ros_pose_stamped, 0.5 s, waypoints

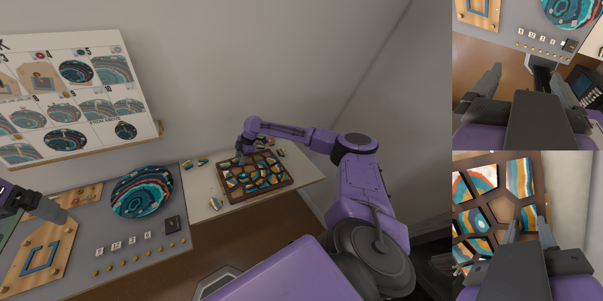R 540 -310 41, 2 23 -97, 100 -8 0, 37. L 373 276 312, 0 0 -100, 0 -100 0, 94. Base. Camera 123 -34 630, 62 -30 -72, -43 -90 0
right_pose: {position: {x: 0.5402, y: -0.3104, z: 0.0407}, orientation: {x: -0.731, y: -0.673, z: -0.085, w: 0.077}}
right_gripper: {position: 0.0374}
left_pose: {position: {x: 0.3729, y: 0.2758, z: 0.3121}, orientation: {x: 1.000, y: 0.000, z: 0.000, w: 0.000}}
left_gripper: {position: 0.0940}
base: {forward: 0.0000, left: 0.0000, turn_left: 0.000}

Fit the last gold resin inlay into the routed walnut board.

right_pose: {position: {x: 0.5399, y: -0.3112, z: 0.0358}, orientation: {x: -0.731, y: -0.673, z: -0.080, w: 0.075}}
right_gripper: {position: 0.0524}
left_pose: {position: {x: 0.3729, y: 0.2757, z: 0.3121}, orientation: {x: 1.000, y: 0.000, z: 0.000, w: 0.000}}
